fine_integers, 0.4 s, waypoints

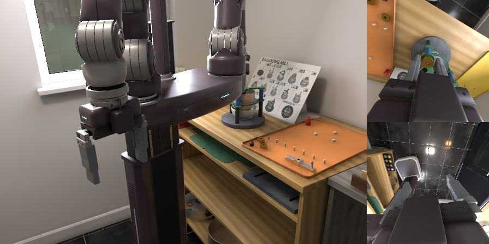R 272 -389 300, 0 0 -100, 0 -100 0, 94. L -107 477 192, 0 2 -100, -100 5 0, 38. Base. Camera 727 -634 572, -69 63 -36, 69 73 -5
27231,-38943,29997,-31410,0,7,9400,-10688,47676,19247,-21627,22644,198,3809,0,0,0

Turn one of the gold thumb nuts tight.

27264,-38948,29989,-31406,0,16,9400,-10690,47672,19256,-21557,22711,204,230,-2,1,-1
